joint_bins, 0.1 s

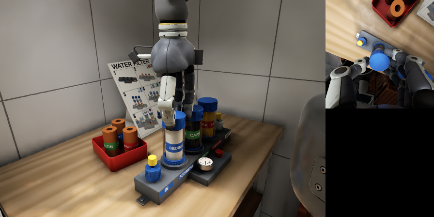R joints -43 25 -27 124 8 40 27, 475 146 898, 2 -1 -100, 83 -56 2, 50, tips 0 -38 175, 30 20 178, 0 35 178, -30 20 178. Torso joints 754. Camera 41 310 1081, 90 -28 -34, -31 -95 -3

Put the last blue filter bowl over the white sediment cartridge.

120 130 118 128 136 129 162 60 128 128 128 128 128 128 128 128 128 128 128 128 128
